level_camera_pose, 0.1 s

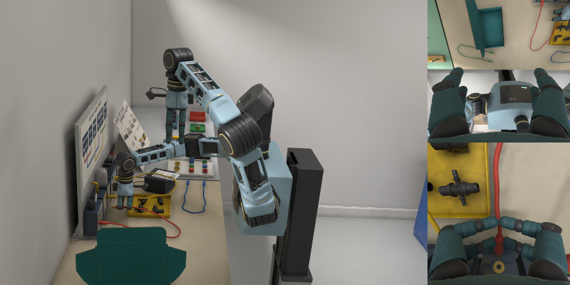R -302 988 1761, 1 100 0, 7 0 -100, 0, tips 19 -7 109, 19 8 108, -19 12 108, -19 -11 108. L -84 488 1366, 0 100 0, -4 0 100, 112, tips 19 66 131, 19 -66 131, -19 -66 131, -19 66 131. Base. Camera 1032, 2 35 94, 100 -6 0
R424747690501600500507500400000t500500500i500500500m500500500r500500500 L479622591500600500496500600112t500500500i500500500m500500500r500500500 B500500500

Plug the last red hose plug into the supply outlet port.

R422747690t500517482i500476471m500476472r500523474 L479622592500600500496500600112
